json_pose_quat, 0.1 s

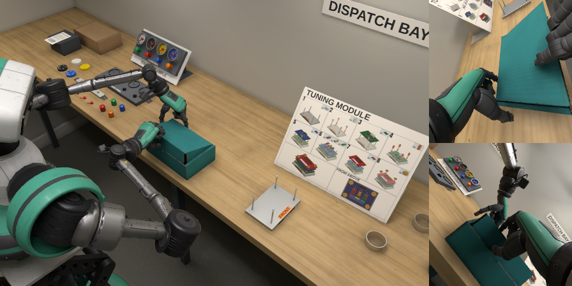R 493 32 989, 68 -2 -73, 69 35 63, 23, tips 14 20 124, 15 74 125, 6 44 67, -10 42 59, -22 40 54. L 613 86 950, -5 9 -99, -47 87 11, 60, tips 15 4 124, 16 -96 126, 6 -44 74, -10 -40 66, -21 -39 59. Base. Camera -103 -790 1886, 54 50 -68, 68 -73 0
{"right": {"position": [0.493, 0.032, 0.989], "rotation": [0.307, 0.532, 0.764, 0.200], "gripper": 0.023, "thumb": [0.014, 0.020, 0.124], "index": [0.015, 0.074, 0.125], "middle": [0.006, 0.044, 0.067], "ring": [-0.010, 0.042, 0.059], "little": [-0.022, 0.040, 0.054]}, "left": {"position": [0.613, 0.086, 0.950], "rotation": [0.014, 0.245, -0.968, -0.051], "gripper": 0.060, "thumb": [0.015, 0.004, 0.124], "index": [0.016, -0.096, 0.126], "middle": [0.006, -0.044, 0.074], "ring": [-0.010, -0.040, 0.066], "little": [-0.021, -0.039, 0.059]}, "base": [0.000, 0.000, 0.000]}

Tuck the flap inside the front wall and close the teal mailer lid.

{"right": {"position": [0.487, 0.031, 0.992], "rotation": [0.223, 0.551, 0.791, 0.147], "gripper": 0.034, "thumb": [0.014, 0.010, 0.124], "index": [0.015, 0.084, 0.125], "middle": [0.006, 0.044, 0.071], "ring": [-0.010, 0.042, 0.061], "little": [-0.021, 0.039, 0.056]}, "left": {"position": [0.623, 0.086, 0.969], "rotation": [0.013, 0.244, -0.968, -0.051], "gripper": 0.059, "thumb": [0.015, 0.005, 0.124], "index": [0.016, -0.095, 0.126], "middle": [0.006, -0.043, 0.074]}}
